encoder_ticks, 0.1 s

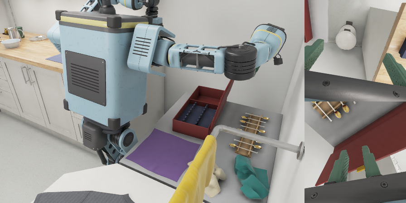R joints 71 98 -58 96 109 -87 -74, 329 -569 304, 13 25 -96, -95 30 -5, 26. L joints 127 15 -96 101 -64 86 -96, 365 4 387, 0 0 -100, 0 100 0, 110. Torso joints 511. Base. Camera -740 -751 750, 71 49 -50, 56 -83 -2
2860,3168,1391,3141,3289,1057,1205,26,3489,2214,951,3194,1322,3027,954,110,511,0,0,2048

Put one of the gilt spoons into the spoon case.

2979,3137,1277,3107,3274,1037,1185,26,3489,2214,951,3194,1322,3027,954,110,511,0,0,2048
